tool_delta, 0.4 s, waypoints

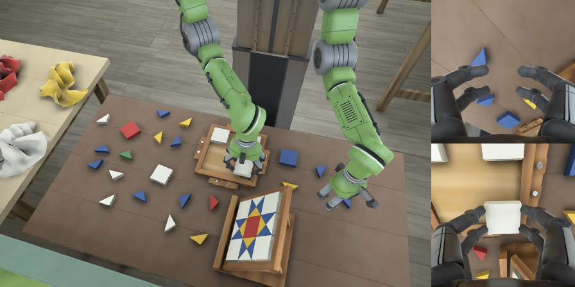R 55 861 464, -1 100 0, 96 1 -28, 52, tips 18 -34 146, 18 34 146, -18 34 146, -18 -34 146. L 327 851 344, 0 100 0, -89 0 -46, 39, tips 18 28 131, 18 -28 131, -18 -28 130, -18 28 131. Base. Camera 914, -4 84 54, 100 4 0

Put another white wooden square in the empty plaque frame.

R500500502499500500486t500510498i500485497m500485497r500515497 L499501500500500500501t500500500i500500500m500500500r500500500 B500500500
